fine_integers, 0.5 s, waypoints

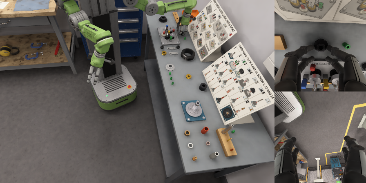R 411 -223 965, -11 -36 -93, 89 -45 6, 126, tips 18 -74 147, 18 74 147, -18 74 147, -18 -74 147. L 182 600 824, -3 -7 -100, 94 -35 0, 33, tips 18 25 147, 18 -25 146, -18 -24 146, -18 24 146. Base. Camera 1103 -309 1761, -48 27 -83, 45 89 2
41132,-22335,96542,24447,14860,-4174,12610,1842,-7385,14667,1842,7367,14672,-1842,7369,14671,-1842,-7368,14672,18202,60005,82411,25445,17676,-941,3329,1843,2465,14667,1842,-2464,14631,-1842,-2435,14633,-1842,2396,14644,0,0,0

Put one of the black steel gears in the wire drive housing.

41129,-22334,96541,24446,14858,-4177,12610,1842,-7381,14668,1842,7362,14674,-1842,7362,14674,-1842,-7362,14674,18186,59960,82180,25448,17692,-917,2790,1853,2518,14665,1842,-1664,14631,-1842,-1635,14633,-1842,1596,14644,6,0,1
